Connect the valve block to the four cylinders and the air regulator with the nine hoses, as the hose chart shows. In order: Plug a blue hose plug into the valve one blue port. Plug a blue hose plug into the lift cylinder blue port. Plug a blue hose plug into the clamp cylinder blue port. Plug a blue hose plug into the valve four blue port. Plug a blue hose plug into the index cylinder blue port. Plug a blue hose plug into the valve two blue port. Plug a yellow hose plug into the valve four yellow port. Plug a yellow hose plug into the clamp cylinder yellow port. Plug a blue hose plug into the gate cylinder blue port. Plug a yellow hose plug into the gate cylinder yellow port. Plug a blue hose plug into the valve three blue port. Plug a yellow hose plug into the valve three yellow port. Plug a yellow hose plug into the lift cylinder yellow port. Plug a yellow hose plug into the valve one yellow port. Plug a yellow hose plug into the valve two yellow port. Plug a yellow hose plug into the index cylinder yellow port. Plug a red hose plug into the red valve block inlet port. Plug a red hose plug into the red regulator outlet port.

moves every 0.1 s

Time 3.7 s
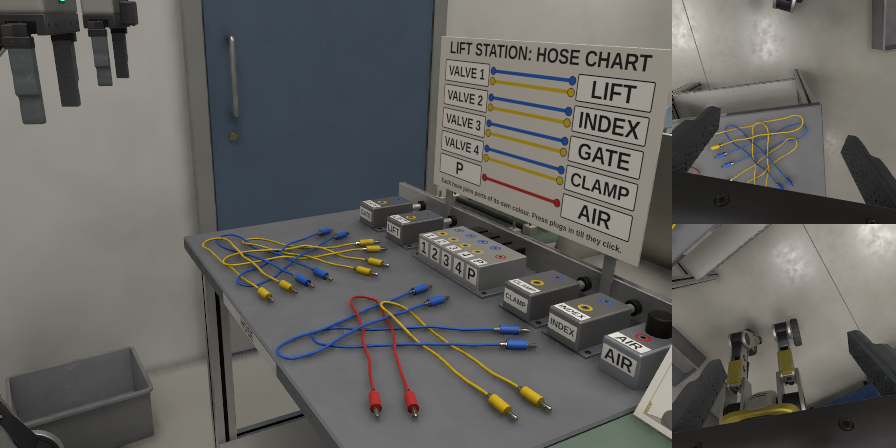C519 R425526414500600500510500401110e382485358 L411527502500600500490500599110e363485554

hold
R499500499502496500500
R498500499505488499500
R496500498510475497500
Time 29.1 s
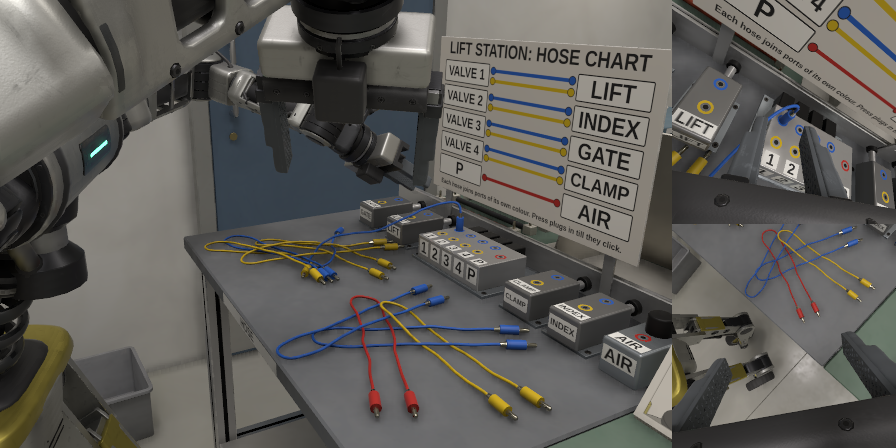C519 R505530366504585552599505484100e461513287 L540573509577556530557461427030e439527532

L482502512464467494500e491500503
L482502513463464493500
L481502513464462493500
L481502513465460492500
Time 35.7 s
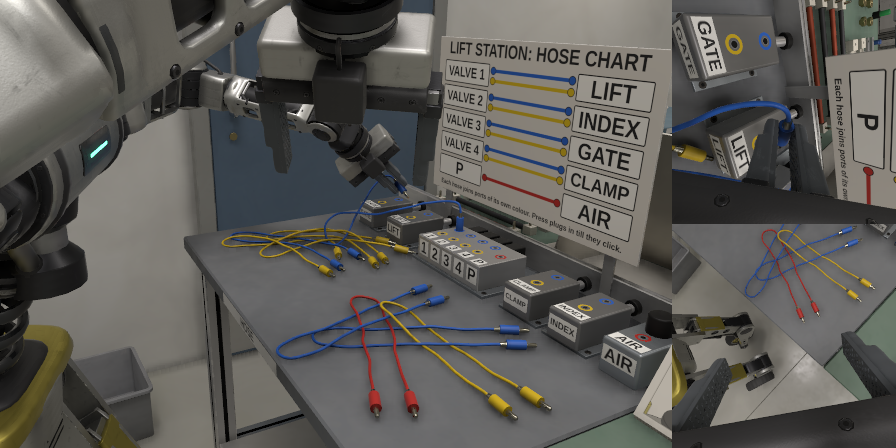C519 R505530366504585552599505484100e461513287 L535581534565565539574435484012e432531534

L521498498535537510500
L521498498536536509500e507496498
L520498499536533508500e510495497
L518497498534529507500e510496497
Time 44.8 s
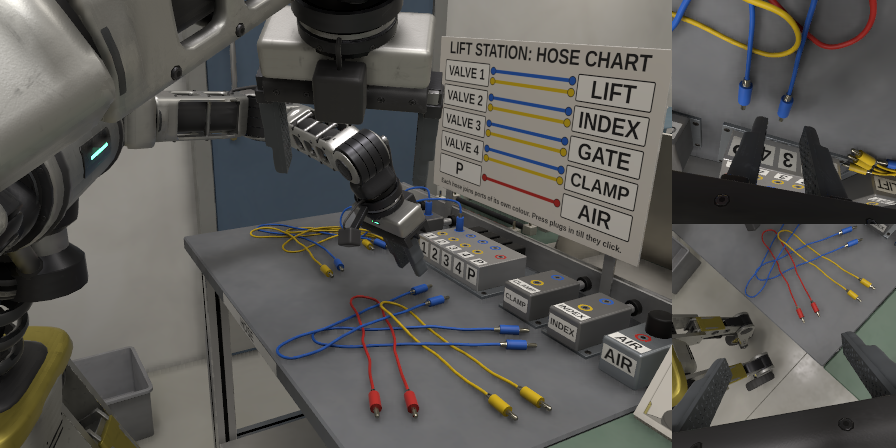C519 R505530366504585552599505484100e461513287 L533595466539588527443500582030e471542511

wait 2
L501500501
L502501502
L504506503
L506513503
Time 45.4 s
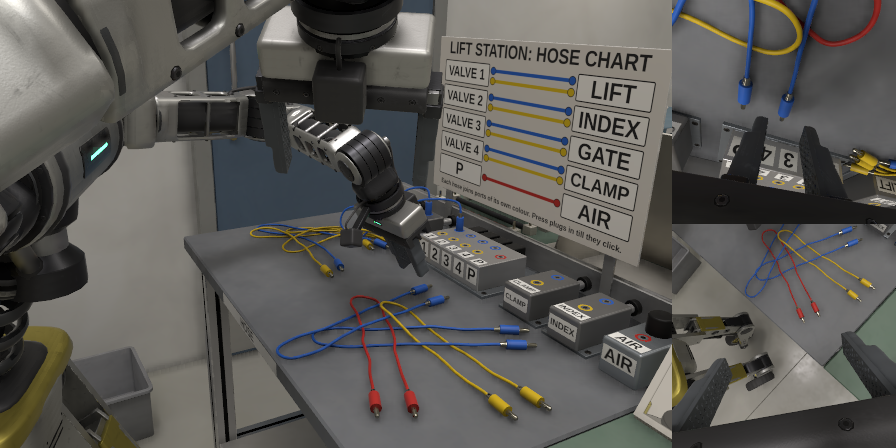C519 R505530366504585552599505484100e461513287 L534596467539588527443500582030e471542511

L506518503e501504498
L505520504
L504517503500499500500
L502514501
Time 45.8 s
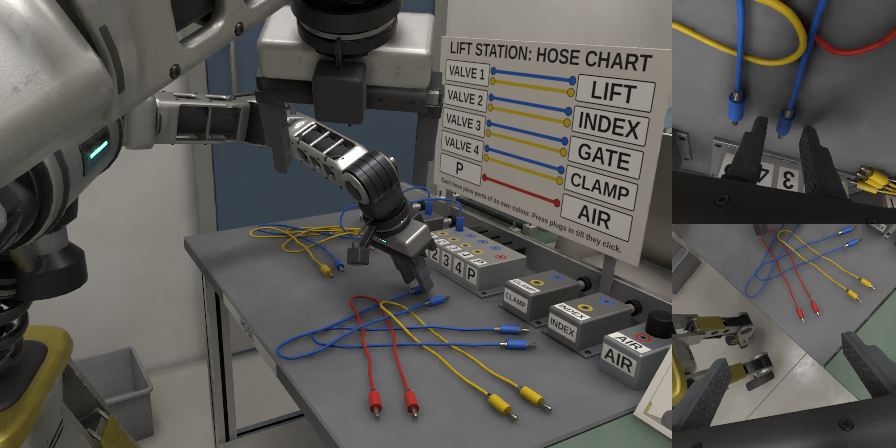C519 R505530366504585552599505484100e461513287 L536604468539588528442500582030e471545510

L501508500
hold
hold
L500499500500500500470
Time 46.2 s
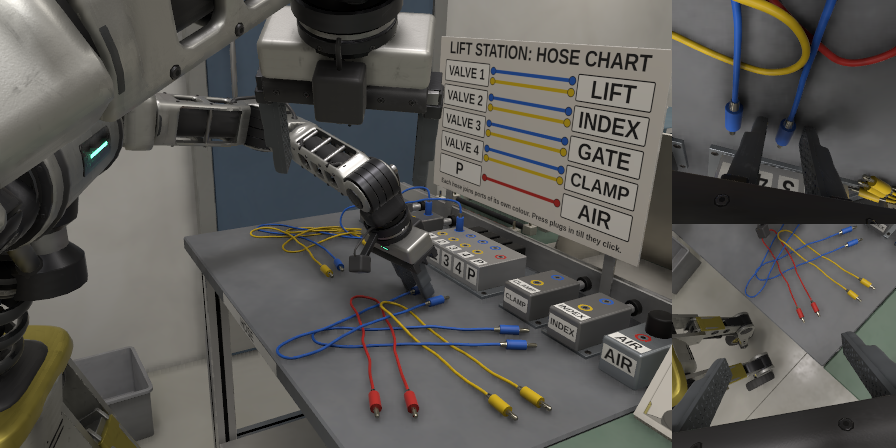C519 R505530366504585552599505484100e461513287 L536606468539588528442500582030e471546510

hold
hold
hold
hold
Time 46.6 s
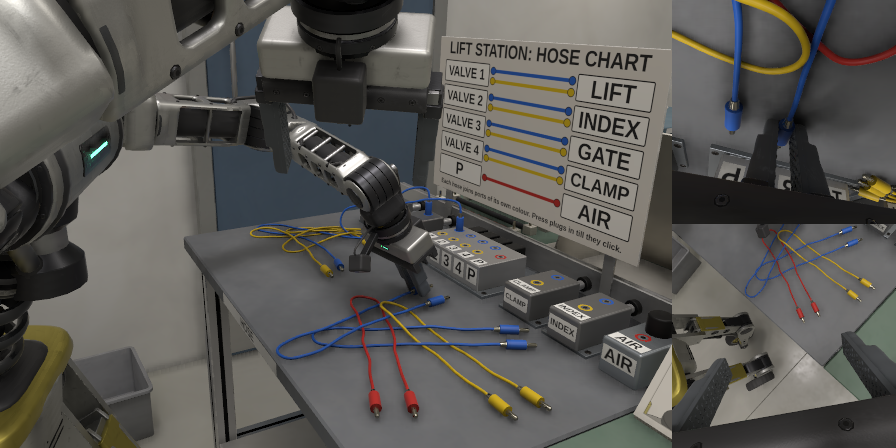C519 R505530366504585552599505484100e461513287 L536606468539588528442500581012e471546510

hold
hold
hold
hold
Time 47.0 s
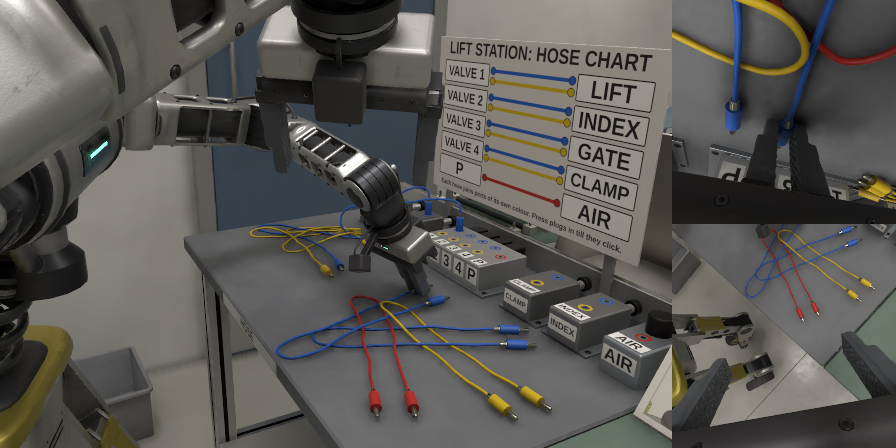C519 R505530366504585552599505484100e461513287 L536605468539588528442500581012e471546510

hold
hold
L500492500
L500482500
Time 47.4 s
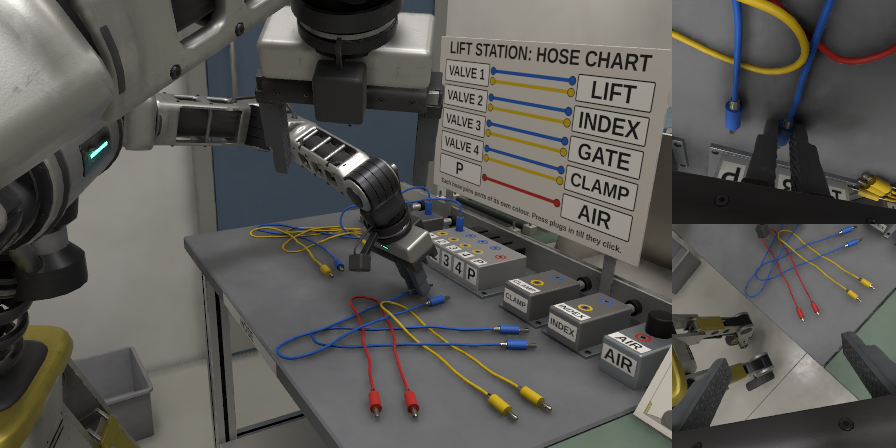C519 R505530366504585552599505484100e461513287 L536604468539588528442500582012e471545510

L500470500
L500463500500501500500
L500460500502504500500
L501464499504508501500e500479502
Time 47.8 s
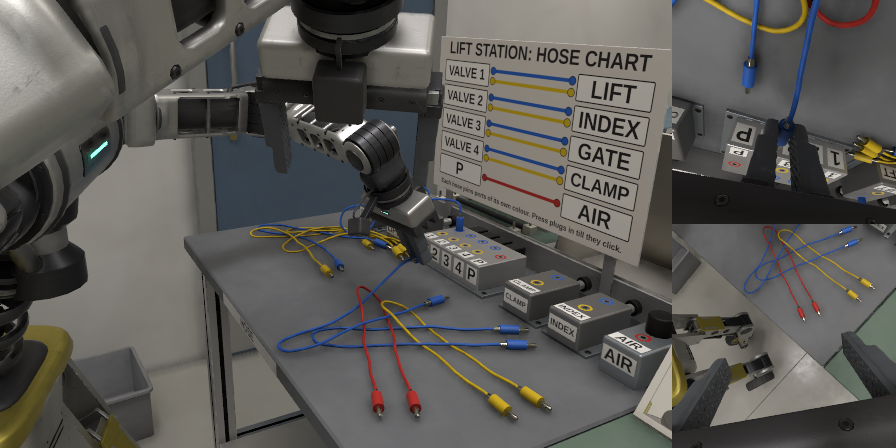C519 R505530366504585552599505484100e461513287 L536590468540588527444499583012e471539511

L506476499507516502500
L510488498510525503500
L515496496514534504500
L520498495518540503500
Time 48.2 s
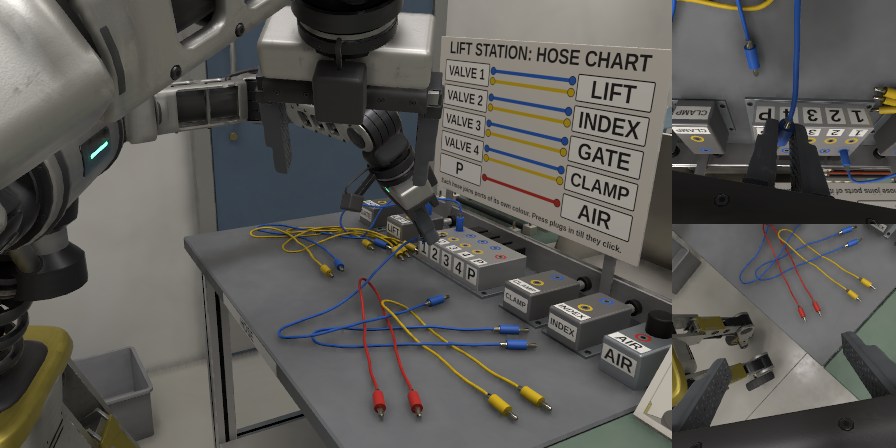C519 R505530366504585552599505484100e461513287 L540583468545585525476484596012e471534511

L524499494522544503500e504491495
L526499494525546502500e504491495
L526498494527546502500e504492495
L526499494528545501500e505491493
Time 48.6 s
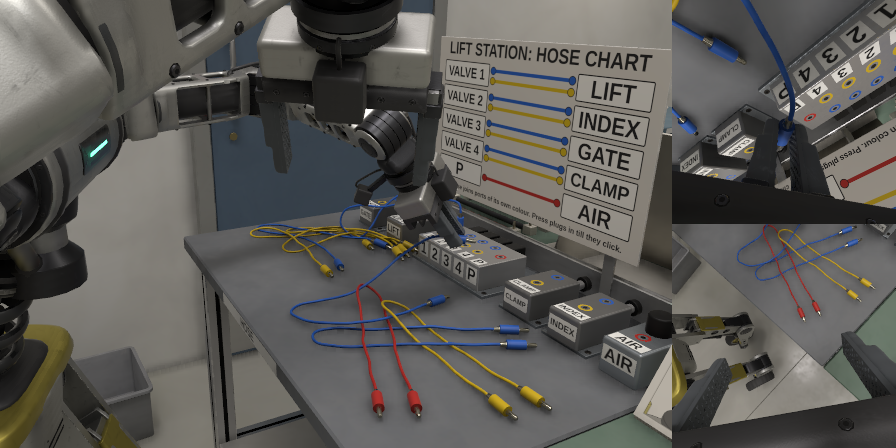C519 R505530366504585552599505484100e461512287 L551582465557579520539452579012e473531509

L527498493529544500500
L526499493531543500500
L526498493533542499500
L526498494534540498500
